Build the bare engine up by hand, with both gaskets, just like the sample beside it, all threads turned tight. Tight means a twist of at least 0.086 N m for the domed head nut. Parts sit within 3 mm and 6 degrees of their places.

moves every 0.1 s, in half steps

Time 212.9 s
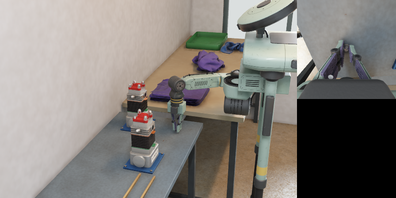C524 R528746703500600500409500540012e612694734

R493468488500486500500
R487452480500476500500e470468506
R480434467500460500500e456452510
R473420457500448500500e450418506
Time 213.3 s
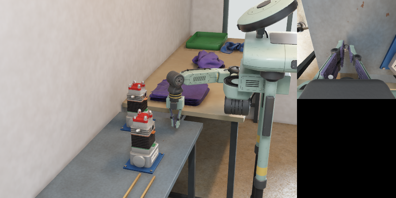C524 R525736698500600500403500524012e607687735

R467412449500442500500e438418503
R463410444499438498500e426432499
R459408439497434499500e427424492
R458412437498434501500e426428486
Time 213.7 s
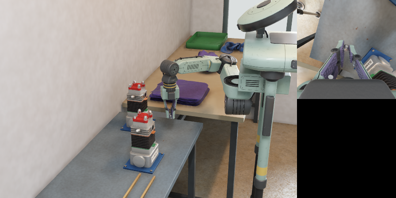C524 R518717687500600500402501480012e592671735

R458412433498432501500e417448483
R456418434500434500500e410468482
R454420433500434500500e414452472
R452422429500434500500e420436460
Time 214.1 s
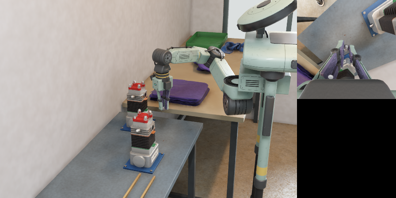C524 R508699673500600500423500436012e574660731

R453426425500434500500e417448457
R449432422498434501500e407470455
R446440419498434501500e402482448
R444448415500434500500e401486440
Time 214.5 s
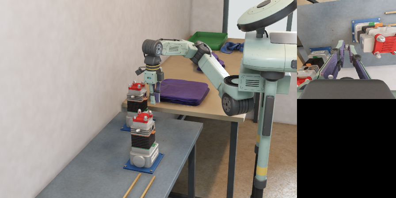C524 R497684657500600500462500407012e555651720

R443462413500434500500e404490434
R442474410498434501500e405498430
R443496413498438501500e414508432
R446512419499442503500e425514436
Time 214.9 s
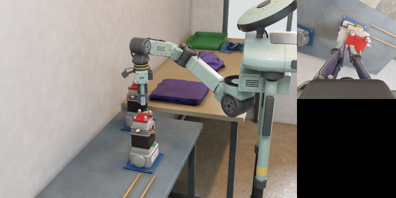C524 R486679638501600500509500400012e535650706

R457522436501452502500e444518450
R469526452501464502500e461518465
R482522473498480501500
R491514489498490501500
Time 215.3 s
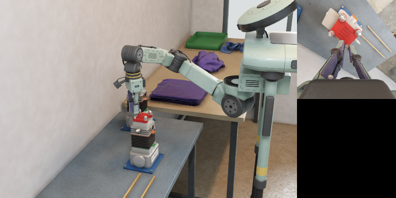C524 R478683627501600500535500406012e525653697

R497508497
hold
hold
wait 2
R499502503
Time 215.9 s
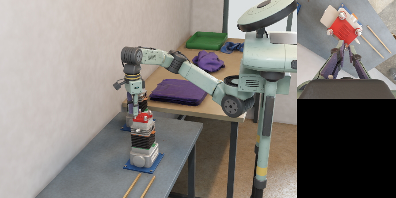C524 R478684627500600500537500407012e525654697

R499506503
R500510500
R500512500
R500512500500508500500
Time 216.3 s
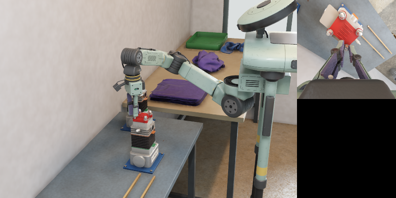C524 R478686627500600500537500407012e525655698

R500508500500544500500e508486503
R500504500502584499500e516470502
R501500502502606499500
R501500502500610500500e522462499
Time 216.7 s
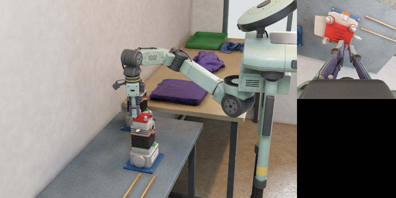C524 R478687627500600500488500401012e527651698

R501500502500612500500
R501500502502612499500e508484499
R501500502502610499500
R503500501500612500500e500502500
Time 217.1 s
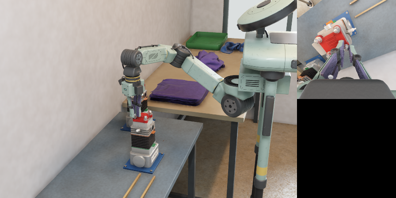C524 R478687627500600500420500440012e530646698

R503500501500612500500
R503500501499608498500e497502499
R502500499499610498500e499498498
R502500499499610498500e497504499
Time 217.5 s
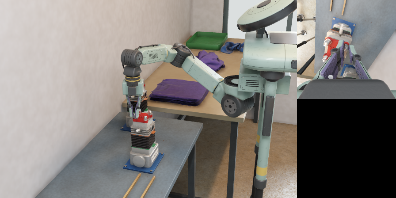C524 R478687627500600500401500517012e530646698

R502500499500608500500e496508500
R502500499500612500500e496504500
R502500499499610498500e497502499
R502500499499610498500e499498498
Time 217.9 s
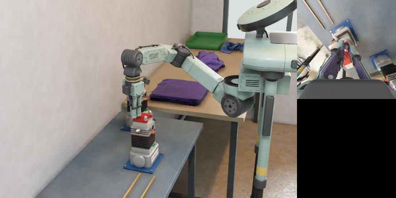C524 R478687627500600500443500582012e530646698

R502500499500608500500e499500498
R500500500500610500500e500498500
R499500498500610500500e496508500
R499500498500610500500
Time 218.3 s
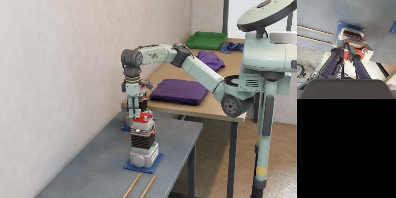C524 R478687627500600500520500598012e530647698

R499500498500608500500e498504501
R500500500500610500500
R500500500500612500500e498504501
R500500500500612500500
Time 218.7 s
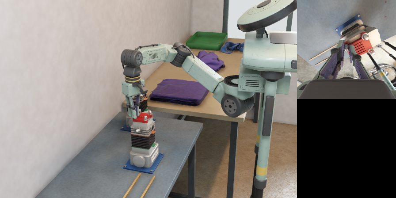C524 R478687627500600500583500555012e530646698

R498500501500610500500e502496499
R498500501501604502500e502496499
R498498501501564502500
R498498501500526500500
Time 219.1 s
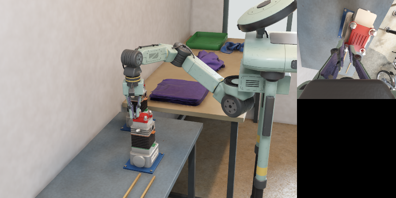C524 R478687627500600500600500491012e531645698

hold
hold
R498498501501454502510
R498498501501408502508
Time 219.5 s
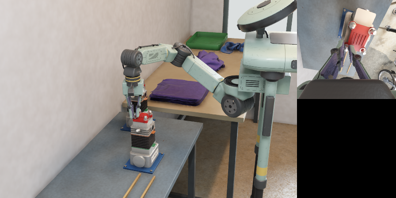C524 R478687627500600500600500500013e530646698

R498500501500386500500e477540501
R500502500500388500500
R502500499500386500500
R500500500500386500500e495508498
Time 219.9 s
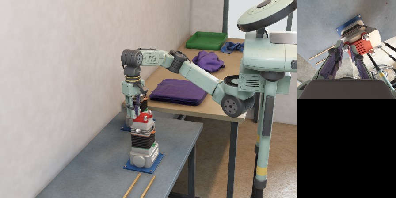C524 R478687627500600500569500572020e525655699

R500500500502386499500e499500498
R500500500502386499500e504490498
R500500500500386500500e497502499
R500500500500388500500e501500502
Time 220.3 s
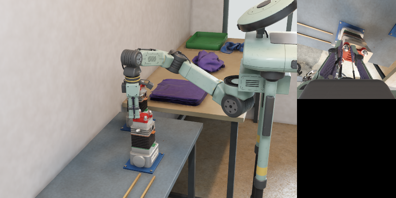C524 R478687627500600500493500600020e525655698

R500500500500388500500e500502500
R500500500500386500500e502496499
R500500500500388500500e500500500
R500500500500390500500e496508500
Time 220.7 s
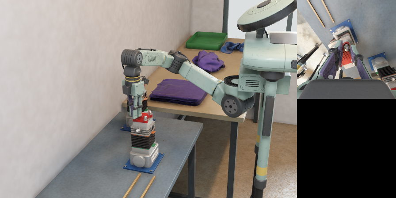C524 R478687627500600500423500564020e526655698

R500500500500386500500e500500500
R500500500500386500500e500500500
R500500500500388500500e503496501
R500500500500388500500e497506499
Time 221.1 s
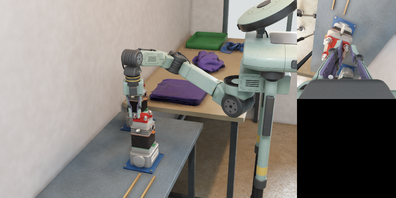C524 R478687627500600500401500488020e525655698

R500500500500386500500e500500500
R500500500500386500500e497502499
R500500500500386500500e504490500
R500500500500386500500e500500500
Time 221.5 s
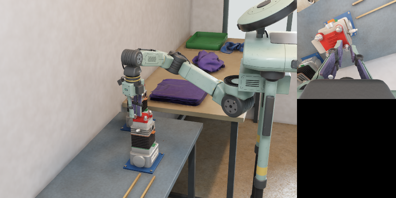C524 R478687627500600500441500419020e525655698

R500500500500386500500e504492500
R500500500500388500500e497502499
R500500500500390500500e500502500
R500500500500396500488e500500500
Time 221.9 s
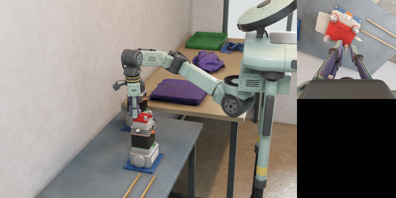C524 R478687627500600500520500402020e525655698

R500500500500436500500
R500500500500484500500
R500500500500544500500e509484501
R499500503500588500500e518468501
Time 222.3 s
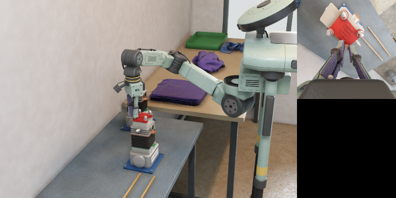C524 R478687627500600500535500406012e526654698

R499500503500608500500e522460499
R501500502500614500500
R501500502500614500500
R501500502502614499500e507484497
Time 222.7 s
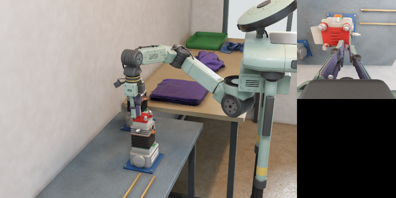C524 R478687627500600500458499409012e530647698

R501500502502616499500e499498498
R501500502502616499500
R501500502500614500500e496506502
R501500502500614500500
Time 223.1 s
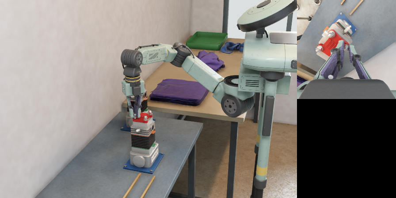C524 R478687627500600500405500469012e530646698

R503500501499614498500e498506501
R503500501500614500500
R503500501500612500500e497502499
R502500499499612498500e497502499
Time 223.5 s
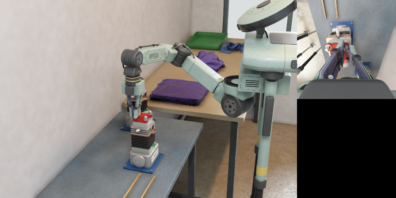C524 R478687627499600500412499548012e530646698

R502500499499614498500e496508500
R502500499500612500500
R502502499500612500500e498502501
R502502499500614500500
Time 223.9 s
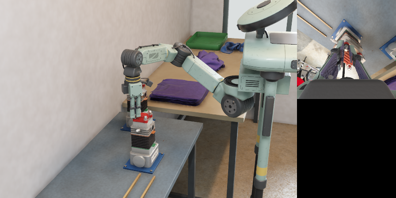C524 R478687627500600500475500597012e530646698

R502502499500612500500e498504501
R500502500500610500500e494512501
R500502500499612498500e496506500
R499502498500614500500e498502501
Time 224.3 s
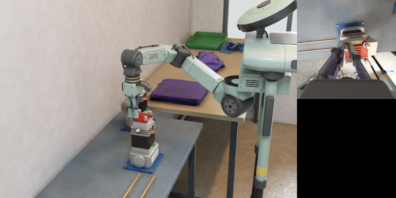C524 R478687627500600500554500584012e530646698

R499502498500612500500e500500500
R499502498500612500500e496508502
R500502500498614501500
R500502500501604502500
